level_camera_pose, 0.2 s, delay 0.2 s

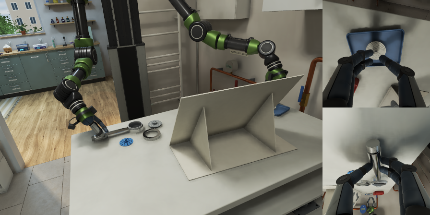R -285 457 740, 44 88 17, -37 0 93, 16, tips 0 -17 145, 12 17 146, -12 14 145. L 508 423 908, -1 100 2, 43 2 -90, 13, tips 0 15 146, 12 -15 147, -12 -14 146. Base. Camera 480, -3 43 90, 100 8 0
R429614435544588517463500593016t500500500i500500500m500500500 L627606477499600502543502410013t500500500i500500500m500500500 B500500500

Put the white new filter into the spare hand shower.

R429614435544588517463500593001t500513495i500486495m500492497 L627612477499600502543502410013i500499500m500499500
